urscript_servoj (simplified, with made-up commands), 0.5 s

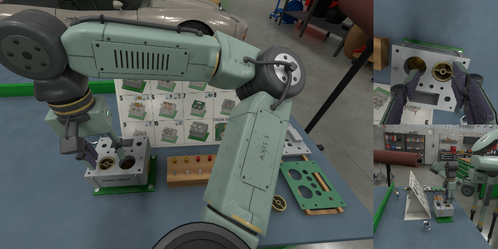R joints 18 112 -58 126 127 -101 91, 408 251 999, 0 0 -100, -45 89 0, 51. Torso joints 586. Base. Head 13 45. Camera 235 18 1318, 69 15 -70, 22 -98 0
servoj([0.3156, 1.9616, -1.0058, 2.1911, 2.2230, -1.7541, 1.5872])
rq_move(146)
set_torso([0.586])
set_base([0.000, 0.000, 0.0000])
set_head([0.2198, 0.7814])

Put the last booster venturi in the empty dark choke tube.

servoj([0.6784, 1.8396, -0.8071, 2.3677, 2.3345, -1.8471, 1.2659])
